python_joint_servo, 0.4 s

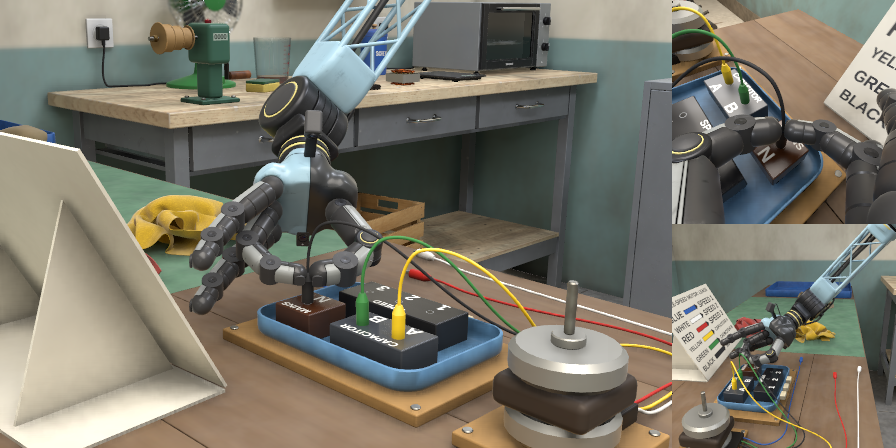R joints 43 84 34 72 38 49 -45, 860 -72 72, 34 83 -44, 93 -36 3, 1, tips 0 -15 157, 30 99 174, 0 10 159, -30 101 173. Torso joints 663. Base. Camera 1174 658 333, -41 -88 -25, -91 42 1
arm.servo_j([0.756, 1.464, 0.602, 1.254, 0.658, 0.861, -0.778])
arm.gripper.move(0.001)
arm.move_thumb(0.000, -0.015, 0.157)
arm.move_index(0.030, 0.099, 0.174)
arm.move_middle(0.000, 0.010, 0.159)
arm.move_ring(-0.030, 0.101, 0.173)
torso.move(0.663)
base.move(0.000, 0.000, 0.000)

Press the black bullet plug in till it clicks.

arm.servo_j([0.751, 1.489, 0.598, 1.230, 0.654, 0.866, -0.782])
arm.gripper.move(0.000)
arm.move_thumb(0.000, 0.001, 0.148)
arm.move_index(0.030, 0.095, 0.175)
arm.move_middle(0.000, -0.014, 0.143)
arm.move_ring(-0.030, 0.095, 0.176)
torso.move(0.662)
